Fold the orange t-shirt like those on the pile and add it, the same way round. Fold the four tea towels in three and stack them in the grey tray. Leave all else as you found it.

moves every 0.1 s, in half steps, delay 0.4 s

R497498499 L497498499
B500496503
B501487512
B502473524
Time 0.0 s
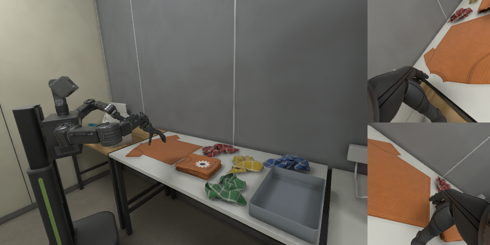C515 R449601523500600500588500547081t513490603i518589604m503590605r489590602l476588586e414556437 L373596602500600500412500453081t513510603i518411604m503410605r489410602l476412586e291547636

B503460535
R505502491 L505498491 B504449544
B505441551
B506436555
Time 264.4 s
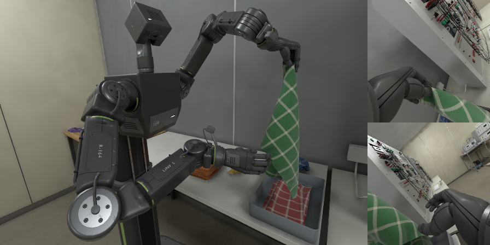C515 R554559375589513544545497411037t512515605i517564605m504564606r489564602l477566591e448567330 L588498401531594512406532489000t512460604i518452607m502460606r489462602l477460591e534449467

Le484498479
hold
R499498503501502497500
hold
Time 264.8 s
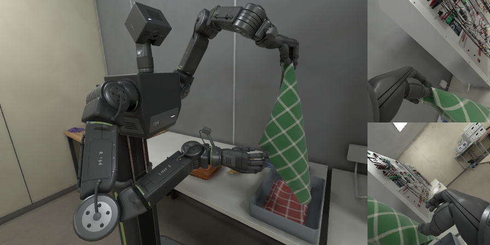C515 R553558375592502539539500408037t512515605i517564605m504564606r489564602l477566591e444576340 L585497399531594515408534481000t512460604i518452607m502460606r489462602l477460591e527447460

hold
R498498501500500500500
hold
hold
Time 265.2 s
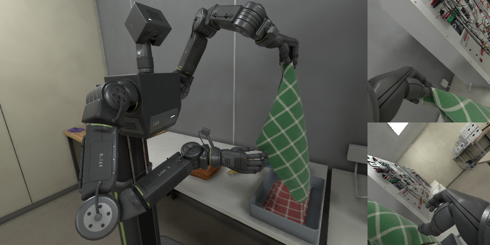C515 R553558375593500537537500407037t512515605i517564605m504564606r489564602l477566591e443577342 L585497399532593516408534480000t512460604i518452607m502460606r489462602l477460591e526446459

hold
hold
hold
R501500506 L501500506
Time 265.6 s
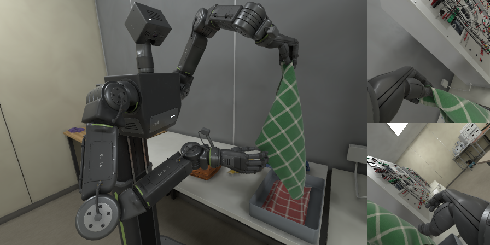C515 R553558375593500537537500407037t512515605i517564605m504564606r489564602l477566591e443577342 L585497399532593516408535481000t512460604i518452607m502460606r489462602l477460591e526446459

hold
hold
hold
R499498503
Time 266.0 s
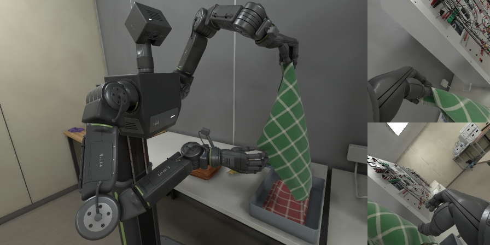C515 R553558375593500537537500407037t512515605i517564605m504564606r489564602l477566591e443577342 L585497399532593516408534481000t512460604i518452607m502460606r489462602l477460591e526446459

hold
hold
hold
hold
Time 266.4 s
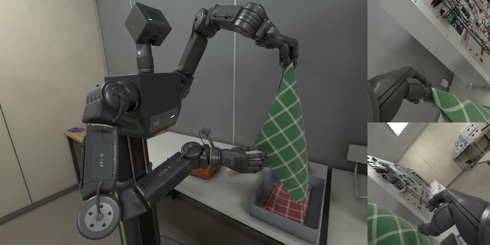C515 R553558376593500537537500407037t512515605i517564605m504564606r489564602l477566591e444577342 L586497400532593516408534481000t512460604i518452607m502460606r489462602l477460591e526446459

hold
hold
hold
hold
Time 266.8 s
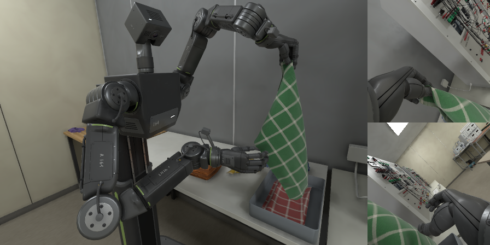C515 R553558376593500537537500407037t512515605i517564605m504564606r489564602l477566591e444577342 L586497400532593516408534481000t512460604i518452607m502460606r489462602l477460591e526446459

hold
hold
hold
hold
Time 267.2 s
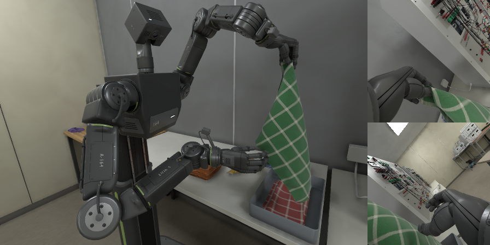C515 R553558376593500537537500407037t512515605i517564605m504564606r489564602l477566591e444577342 L586497400532593516408534481000t512460604i518452607m502460606r489462602l477460591e526446459

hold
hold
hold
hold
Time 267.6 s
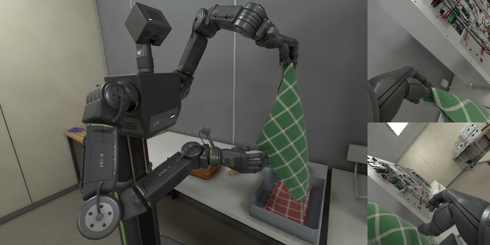C515 R553558376593500537537500407037t512515605i517564605m504564606r489564602l477566591e444577342 L586497400532593516408534481000t512460604i518452607m502460606r489462602l477460591e526446459

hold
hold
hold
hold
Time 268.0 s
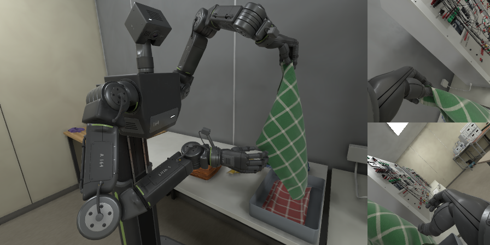C515 R553558376593500537537500407037t512515605i517564605m504564606r489564602l477566591e444577342 L586497400532593516408534481000t512460604i518452607m502460606r489462602l477460591e526446459

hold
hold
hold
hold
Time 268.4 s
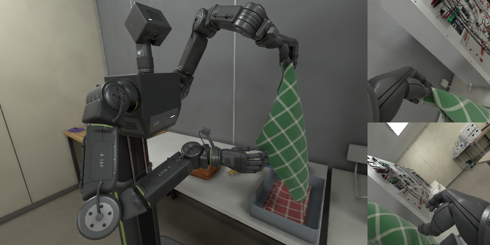C515 R553558376593500537537500407037t512515605i517564605m504564606r489564602l477566591e444577342 L586497400532593516408534481000t512460604i518452607m502460606r489462602l477460591e526446459

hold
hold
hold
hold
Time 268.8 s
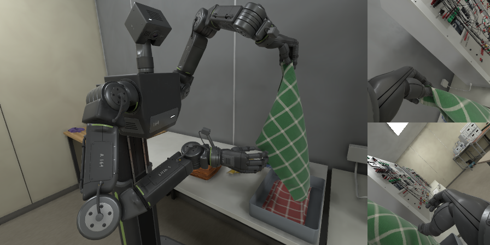C515 R553558376593500537537500407037t512515605i517564605m504564606r489564602l477566591e444577342 L586497400532593516408534481000t512460604i518452607m502460606r489462602l477460591e526446459

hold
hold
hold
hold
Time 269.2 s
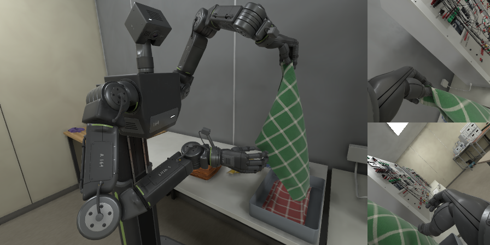C515 R553558376593500537537500407037t512515605i517564605m504564606r489564602l477566591e444577342 L586497400532593516408534481000t512460604i518452607m502460606r489462602l477460591e526446459

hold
L497498503503502501500
L499498503506504499500
L500498504511506500500
L502498504514508498500
L502498504517508499500
L502498504519510498500
L502498504521512497500
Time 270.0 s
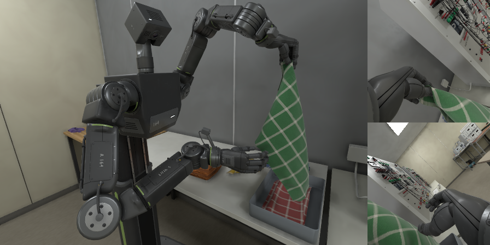C515 R553558376593500537537500407037t512515605i517564605m504564606r489564602l477566591e444577342 L586497400532593517408535482000t512460604i518452607m502460606r489462602l477460591e526446459

L502498504523512497500
L503498503525514498500e493500485
L503498503527514497500
L504498505527514497500
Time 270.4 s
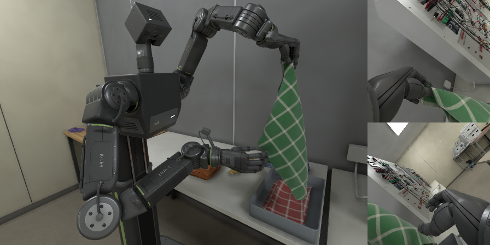C515 R553558375593500537537500407037t512515605i517564605m504564606r489564602l477566591e444577342 L586496400534591526407537492000t512460604i518452607m502460606r489462602l477460591e526447458

L502498505529516496500
L504498505530516498500
L504498505531516497500
L504498505531516497500
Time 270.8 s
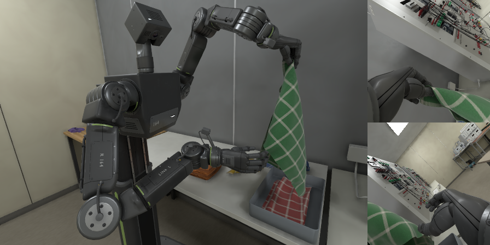C515 R553558376593500537537500407037t512515605i517564605m504564606r489564602l477566591e444577342 L587496401537586536408539504000t512460604i518452607m502460606r489462602l477460591e525447456

L504500505531516497500
L502500505531518497500
L502500505533518496500
L503498507533518496500
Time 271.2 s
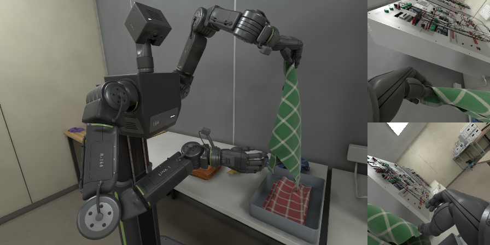C515 R553558376593500537537500407037t512515605i517564605m504564606r489564602l477566591e444577342 L588496401542578546409538519000t512460604i518452607m502460606r489462602l477460591e525447455

L505498506533518496500
L505498506531518497500e493500494
L504500505531518497500e490498493
L502500505530516498500
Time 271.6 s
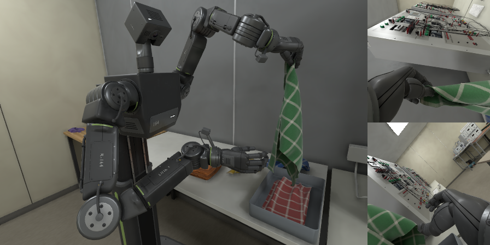C515 R553558376593500537537500407037t512515605i517564605m504564606r489564602l477566591e444577342 L589496402548568555413535534000t512460604i518452607m502460606r489462602l477460591e524447454

L502498505530516498500
L503498507529516496500
L503498507529514496500
L503500507527514497500
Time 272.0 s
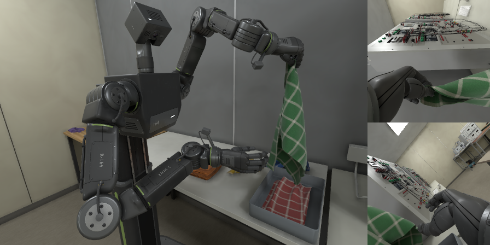C515 R553558376593500537537500407037t512515605i517564605m504564606r489564602l477566591e444577342 L590495403554558561417529547000t512460604i518452607m502460606r489462602l477460591e523447454

L502500505525514498500e509504505
L502500505523512498500
L502498505521512497500e520506511
L502500505519510498500
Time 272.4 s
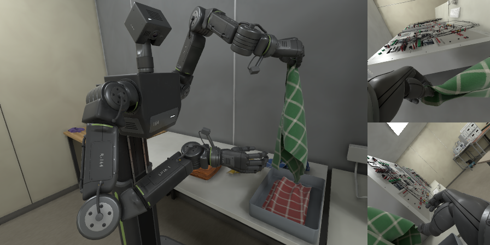C515 R553558376593500537537500407037t512515605i517564605m504564606r489564602l477566591e444577342 L591495404561545565422521559000t512460604i518452607m502460606r489462602l477460591e522446454

L501500506517510499500
L501500506515508500500
L500498504513506499500
L500498504508504499500
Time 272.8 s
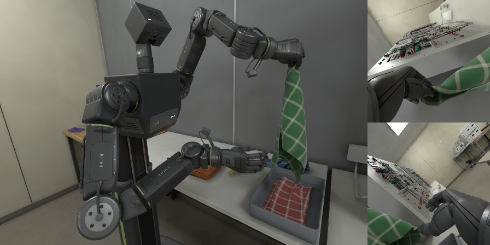C515 R553558375593500537537500407037t512515605i517564605m504564606r489564602l477566591e444577342 L592495404566537566426514566000t512460604i518452607m502460606r489462602l477460591e524447455

hold
L499498503502502499500
hold
hold
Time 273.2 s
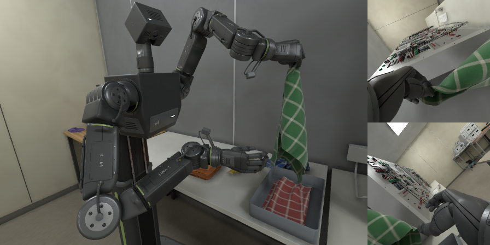C515 R553558376593500537537500407037t512515605i517564605m504564606r489564602l477566591e444577342 L593495404568532566429509570000t512460604i518452607m502460606r489462602l477460591e525447456

hold
hold
hold
R507506506500488500500e496498495
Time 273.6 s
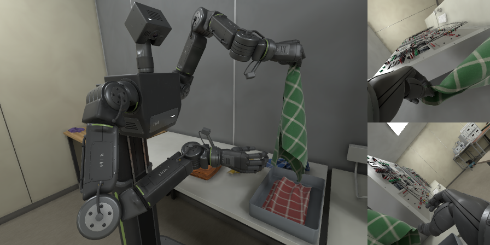C515 R553558376593500537537500407037t512515605i517564605m504564606r489564602l477566591e444577342 L593494404569531565430509571000t512460604i518452607m502460606r489462602l477460591e525447456

R517516508500476500500e493496494
R529528511500466500500e496498495
R535534515500462500500e502500499
R543542518500460500500e512502503
R547546521500460500500e523502507
R550548524500460500500e533504510
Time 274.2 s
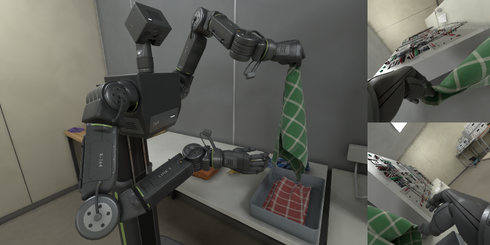C515 R555559376590500544544500410037t512515605i517564605m504564606r489564602l477566591e443577342 L593494404569531565430509571000t512460604i518452607m502460606r489462602l477460591e525447456

R553550525500460500500e543502509
R555548526500460500500e555496502
R556546528500462500500
R554542528500462500500
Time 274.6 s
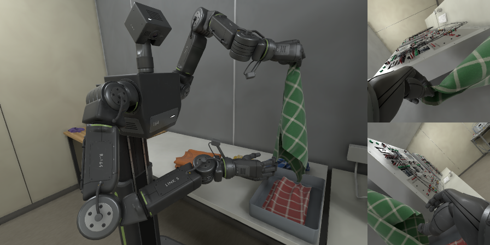C515 R562567380576500564564501424037t512515605i517564605m504564606r489564602l477566591e446578343 L593494404569531565430509571000t512460604i518452607m502460606r489462602l477460591e525446456

R551538530498462501500
R546530530498460501500
R542522530498462501500
R534514531498472501500
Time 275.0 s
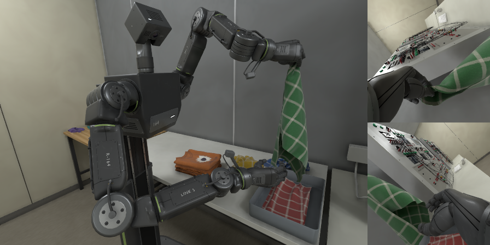C515 R570574385563499578578501437037t512515605i517564605m504564606r489564602l477566591e452578344 L593495404569531565430509571000t512460604i518452607m502460606r489462602l477460591e525447456

R526506534
R520502539
R515500544
R512500547
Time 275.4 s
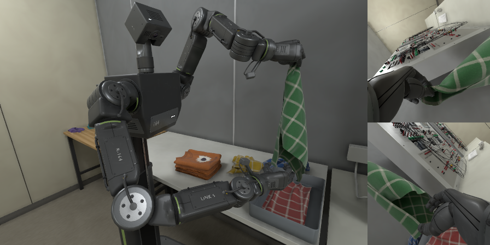C515 R578579390543499590590501457037t512515605i517564605m504564606r489564602l477566591e467572341 L593495404569531565430509571000t512460604i518452607m502460606r489462602l477460591e524446456

R510500546
R507500545
R504500540
R503500536
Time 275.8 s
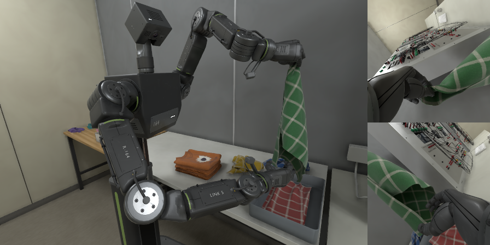C515 R580580396541500591591501459037t512515605i517564605m504564606r489564602l477566591e471571343 L593494404569531565430509571000t512460604i518452607m502460606r489462602l477460591e524446456

R501500528
R502500519
hold
hold
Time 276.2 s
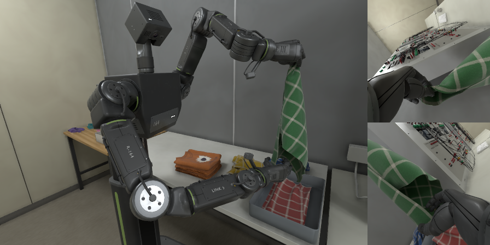C515 R582580403541500591591501459037t512515605i517564605m504564606r489564602l477566591e473573347 L593495404569531565430509571000t512460604i518452607m502460606r489462602l477460591e524446456

hold
hold
R498498505t501506500i500495500m500494500r500495500l500494500
R499498507
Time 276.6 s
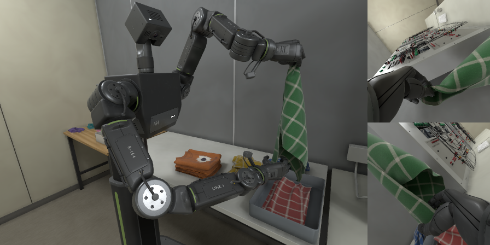C515 R582580405541500591591501459037t512515605i517564605m504564606r489564602l477566591e474573349 L593495405569531565430509571000t512460604i518452607m502460606r489462602l477460591e524446456

R500498511t500506500i500495500m500494500r500495500l500494500
R500498511t500505500i500495500m500494500r500495500l500495500
R500500511t500505500i500495500m500494500r500495500l500495500
R500500511t500505500i500495500m500494500r500495500l500495500
Rt500505499i500495500m500494499r500495500l500495500
R500498504t500505499i500495500m500494499r500495500l500495500
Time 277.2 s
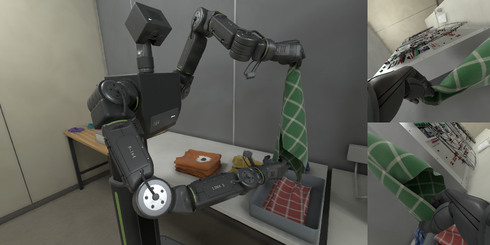C515 R582580406541500591591501459026t513520605i517559605m504558606r489559602l477560591e474574350 L593495404569531565430509571000t512460604i518452607m502460606r489462602l477460591e524446456

Rt500505500i500495500m500494500r500495500l500495500
Ri500495500m500495500r500495500l500495500
Rt500503500i500495500m500495500r500495500l500495500
Rt500505500i500495500m500495500r500495500l500495500
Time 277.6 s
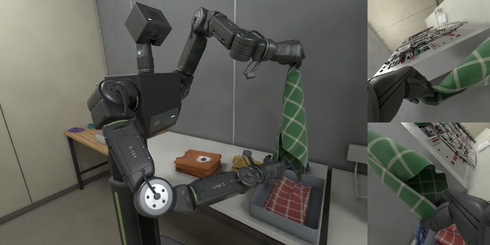C515 R583580408541500591591501459014t513526605i517553605m504551606r489553602l477554591e475574351 L593495404569531565430509571000t512460604i518452607m502460606r489462602l477460591e524446456

Rt500505500i500494500m500495500r500495500l500495500
Rt500505500i500494499m500495500r500495500l500495500
Rt500506499i500494498r500495500l500495500
Rt500508499i500494498r500496500
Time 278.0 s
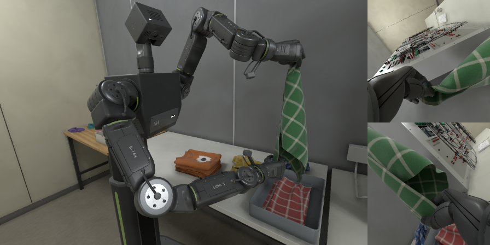C515 R583580408541500591591501459003t513531605i517547605m504544605r489547602l477548592e475574351 L593495404569531565430509571000t512460604i518452607m502460606r489462602l477460591e524446456

Rt501514495i499493497m500496497
Rt502525489i498487495m501492496
Rt504533482i498481491m501489494
hold
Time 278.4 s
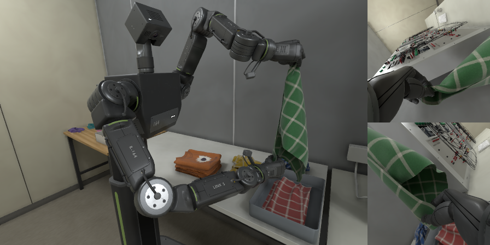C515 R583580408541500591591501459000t513532606i518543606m503541607r489540602l476541592e475574351 L593495404569531565430509571000t512460604i518452607m502460606r489462602l477460591e524446456

hold
hold
hold
hold
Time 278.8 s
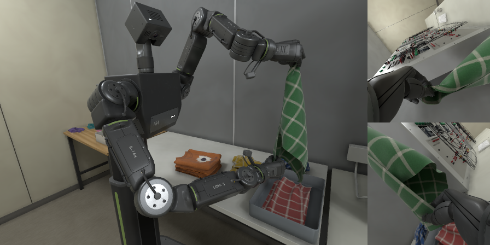C515 R583580408541500591591501459000t513534605i516543606m504540607r489539602l477540592e475574351 L593495404569531565430509571000t512460604i518452607m502460606r489462602l477460591e524446456

hold
hold
hold
hold
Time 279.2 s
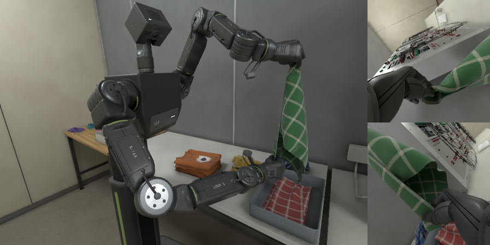C515 R583580408541500591591501459000t514535605i517543606m504540606r489539602l477540592e475574351 L593495404569531565430509571000t512460604i518452607m502460606r489462602l477460591e524446456

hold
hold
hold
hold
